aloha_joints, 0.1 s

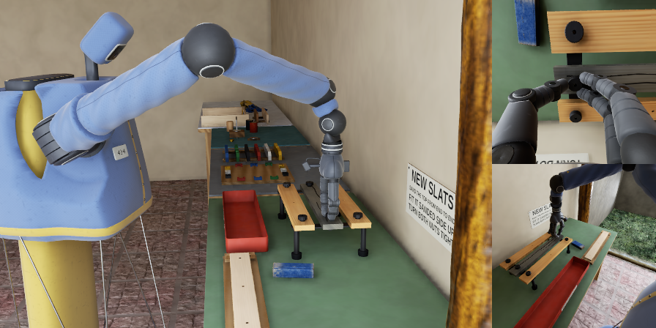R joints 118 20 -121 94 -68 25 61, 815 -62 141, -1 1 -100, -19 98 1, 16, tips 0 -21 175, 15 19 178, -15 16 177. Torso joints 598. Base. Camera 925 -1608 650, -22 95 -23, 97 22 -3
[2.068, 0.345, -2.104, 1.644, -1.180, 0.442, 1.068, 0.10, 0.000, -0.021, 0.175, 0.015, 0.019, 0.178, -0.015, 0.016, 0.177, 0.598, 0.000, 0.000, 0.000]

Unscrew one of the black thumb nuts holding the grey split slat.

[2.098, 0.331, -2.149, 1.656, -1.132, 0.461, 0.662, 0.01, 0.000, -0.010, 0.171, 0.015, 0.007, 0.174, -0.015, 0.009, 0.174, 0.598, 0.000, 0.000, 0.000]
